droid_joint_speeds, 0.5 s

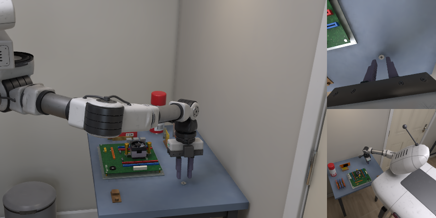R joints 66 94 -101 96 -93 84 -47, 736 -205 35, -3 -13 -99, 97 -24 0, 26. Torso joints 611. Base. Camera 99 -1207 725, 44 82 -36, 89 -46 6

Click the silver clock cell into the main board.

[-0.01, -0.06, -0.05, -0.03, -0.04, -0.05, 0.01, 0.76, 0.000, 0.000, 0.000, 0.000]
